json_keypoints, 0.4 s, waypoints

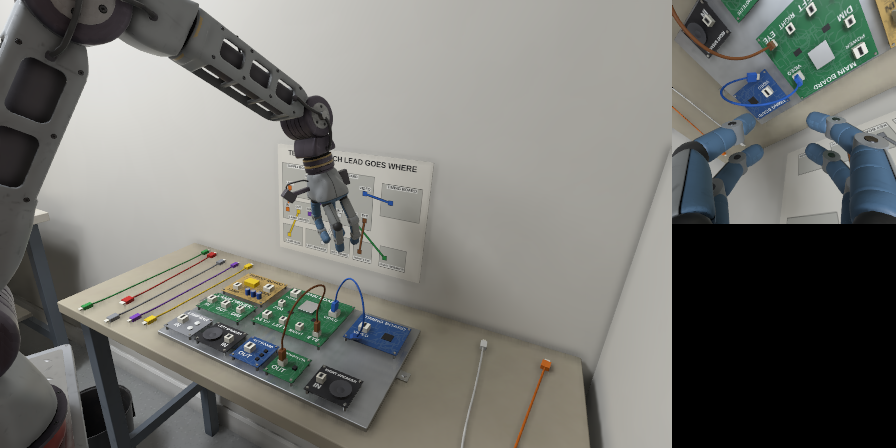R 894 0 221, 22 -17 -96, 21 97 -13, 50, tips 18 -36 147, 18 31 146, -18 31 147, -18 -31 147. Base. Camera 435 -581 531, 57 74 -35, 80 -60 3
{"arm": {"points": [868.0, 21.1, 336.4, 887.1, -33.6, 225.6, 901.8, 34.6, 216.8], "thumb": [18.4, -35.7, 146.8], "index": [18.4, 30.6, 146.5], "middle": [-18.4, 30.6, 146.6], "ring": [-18.4, -30.7, 146.8]}, "base": [0.0, 0.0, 0.000]}

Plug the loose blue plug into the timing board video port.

{"arm": {"points": [859.9, -15.8, 337.5, 859.6, -43.4, 217.1, 908.2, -10.5, 223.9], "thumb": [18.4, -30.5, 146.2], "index": [18.4, 27.6, 145.8], "middle": [-18.4, 27.5, 145.9], "ring": [-18.4, -27.5, 146.1]}}
